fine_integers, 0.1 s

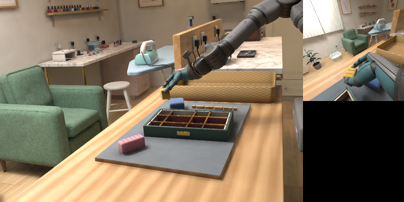R 614 12 119, 64 47 -60, 55 -83 -7, 19, tips 13 18 105, 13 60 105, 6 38 53. Base. Camera 253 1054 409, 36 -89 -29, -93 -35 -8
61383,1204,11891,-24656,-6928,-11934,1861,1259,1780,10473,1255,6045,10531,559,3757,5261,0,0,0

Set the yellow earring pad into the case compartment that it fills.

61195,4745,11790,-23246,-9236,-10808,313,1357,2923,10268,1460,5025,10313,559,3760,5252,0,0,0
